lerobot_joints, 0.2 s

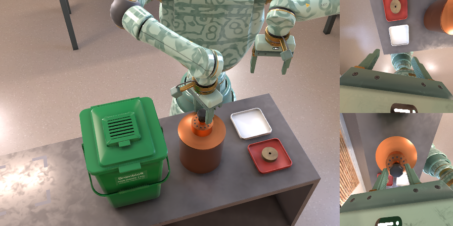R joints 118 8 -109 71 -95 99 -99, 541 -26 233, -1 2 -100, -80 -60 0, 47. L joints 130 46 -105 124 145 -103 106, 380 176 271, 1 -1 -100, -1 -100 1, 88. Torso joints 317. Base. Camera 1278 -60 1131, -63 -6 -77, -6 100 -2
{"right_j1.pos": 117.8, "right_j2.pos": 8.0, "right_j3.pos": -108.8, "right_j4.pos": 70.6, "right_j5.pos": -95.1, "right_j6.pos": 98.5, "right_j7.pos": -99.1, "right_grip.pos": 43, "left_j1.pos": 130.1, "left_j2.pos": 46.2, "left_j3.pos": -104.6, "left_j4.pos": 124.1, "left_j5.pos": 145.2, "left_j6.pos": -102.9, "left_j7.pos": 105.7, "left_grip.pos": 80, "t1.pos": 316.7, "forward.pos": 0.0, "left.pos": 0.0, "turn_left.pos": 0.0}

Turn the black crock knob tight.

{"right_j1.pos": 118.1, "right_j2.pos": 7.7, "right_j3.pos": -109.3, "right_j4.pos": 70.6, "right_j5.pos": -94.6, "right_j6.pos": 98.4, "right_j7.pos": -118.0, "right_grip.pos": 43, "left_j1.pos": 130.1, "left_j2.pos": 46.2, "left_j3.pos": -104.6, "left_j4.pos": 124.1, "left_j5.pos": 145.2, "left_j6.pos": -102.9, "left_j7.pos": 105.7, "left_grip.pos": 80, "t1.pos": 316.7, "forward.pos": 0.0, "left.pos": 0.1, "turn_left.pos": 0.0}
